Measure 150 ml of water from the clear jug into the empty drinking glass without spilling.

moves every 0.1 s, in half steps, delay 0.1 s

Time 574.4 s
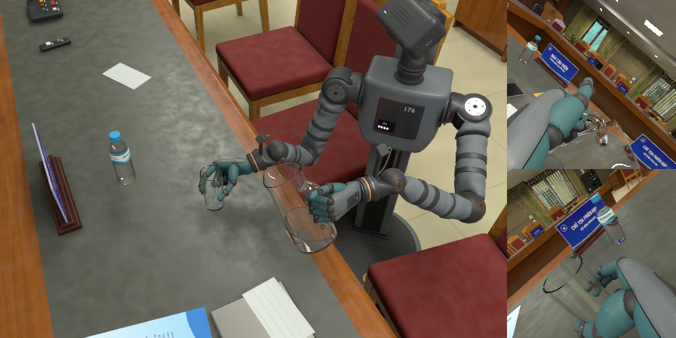C546 R470752473451535420415500553042t515513624i523569626m505570626r490542556l478542551e542780542 L525712438406515530532512594000t554400578i522459566m505457557r488454559l471452572e636743454

R579498442e490494475 L515484473485478488500m500499497r499499498l500501499
R579500442500500500500e492494464 L515484473483478490500i501499496l500501499
R579498442t503538490e495490457 L516484470484478487500l500501499
R578498440e495486453 L515484473484478487500m500498497r500499498l500501499
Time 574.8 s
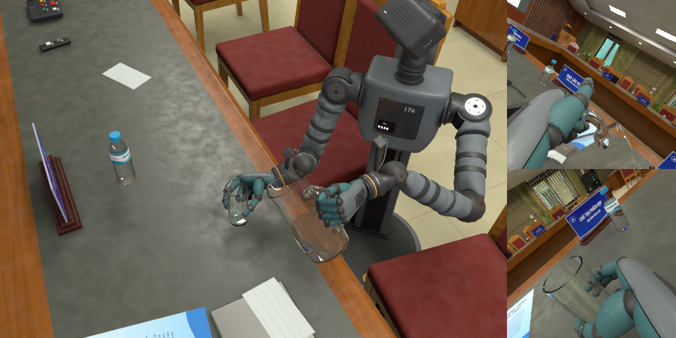C546 R487752460450534421415500553042t515513624i523569626m505570626r490542556l478542551e542780537 L528711431404525512517522596000t554400578i522460564m505458556r487454558l471453570e635742453

R572502446e490484453 L515486475485480488500i500499496l501500499
R562510456e491486462 L511490478488482489500r500499498l501500499
R540526473e500496483 L511488480488484489500m500498497r500499498l500500499
R519538489e507504503 L510490486490488490500i501499497r500499498l500501499
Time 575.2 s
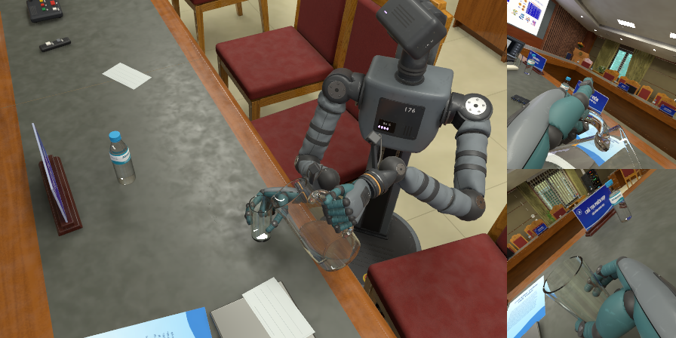C546 R501754448450534421415500553042t514513624i523569626m505570626r490542556l478542551e540777528 L530709424405532494505532595000t554400578i522461562m505458555r488455557l471454569e634739452

R508534497e507504510 L507490493493492493500i501499497r500499498
R503522501e504502507 L505492497497494495500i501499497r500499498l500500499
R504510502e501500502 L504494499i500499497r500499498l500500499
hold
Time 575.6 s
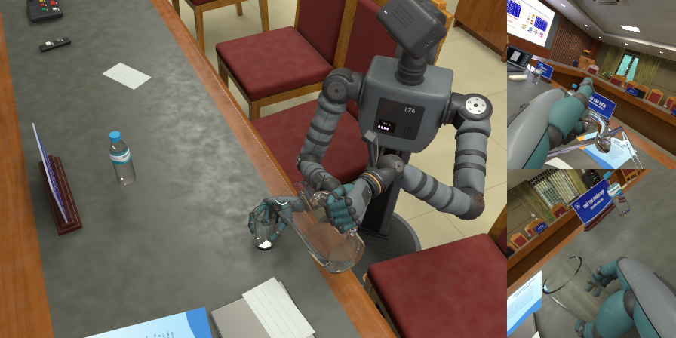C546 R502761447450534420415500553042t514513624i523569626m505571626r490542556l478542551e542778530 L531709422407534487500536593000t554400578i522461561m505458554r488455556l471454568e633737452

Lr500499498l500500499
hold
L504496502499500496500r500499498l500500499
L502498506496500491500l500500499
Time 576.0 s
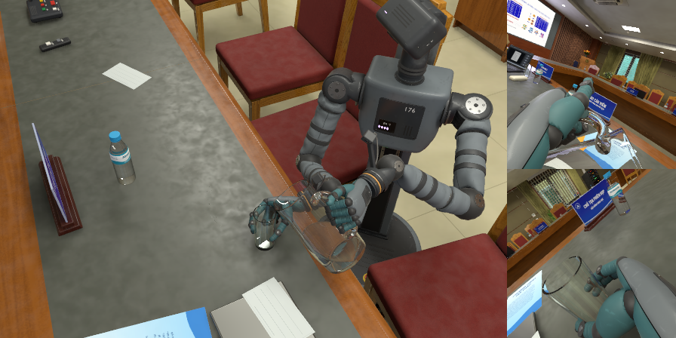C546 R503761447450534420415500553042t514513624i523569626m506571626r490542556l478542551e541778530 L531709422407534487500536593000t554400578i522462560m505458554r488456556l471454567e633737452

L497500509494498487500r500499498
L493502514492496484500l500500499
L490504517490496482500l500500499
L488504518488496479500l500500499
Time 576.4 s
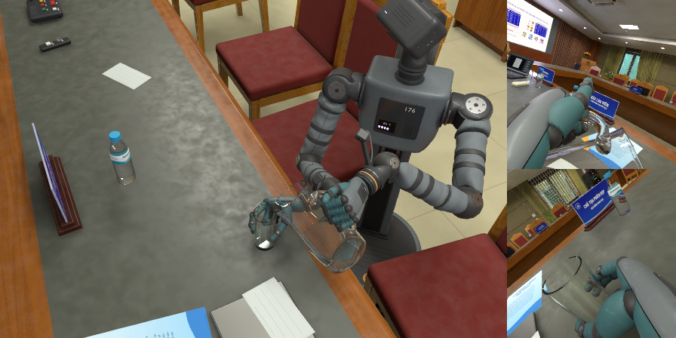C546 R503761447450534420415500553042t514513624i523569626m506571626r490542556l478542551e541778530 L529710423410540483501541591000t554400578i522462560m505458554r488456556l471454566e631736452

L489506520489496476500r500499498l500500499
L491506518489496476500l500500499
L490506517490496478500l500500499
L488506515490496478500l500500499
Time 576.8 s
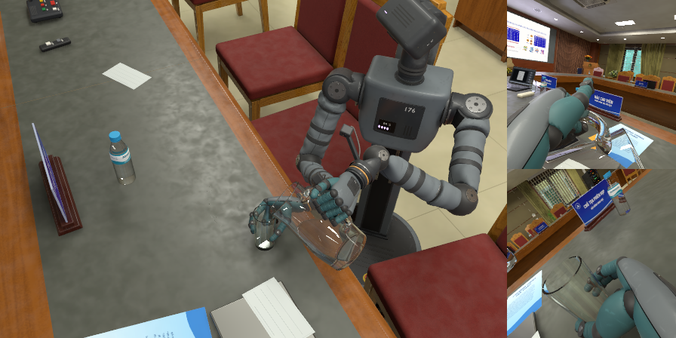C546 R503761447450534420415500553042t514513624i523569626m506571626r490542556l478542551e541778530 L526713427417550476505549587000t554400578i522462560m505458553r488456555l471454565e627734452

L490506514490498478500l500500499e483472500
L494504509491498480500r500498497l500500499e489474498
L497504507493500483500l500500499e492480498
L499502506495500486500l500500499
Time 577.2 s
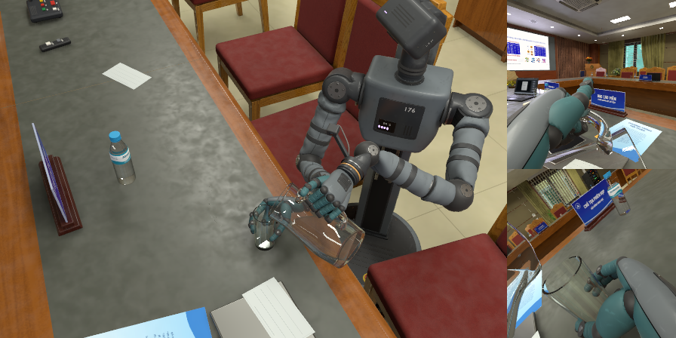C546 R503761447450534420415500553042t514513624i523569626m506571626r490542556l478542551e541778530 L523716428424558471510554583000t554400578i522462559m505458553r488457555l471454563e624730453

L501498504498500489500l500500499
L502494503499500491500l500500499
Ll500500499
Ll500500499
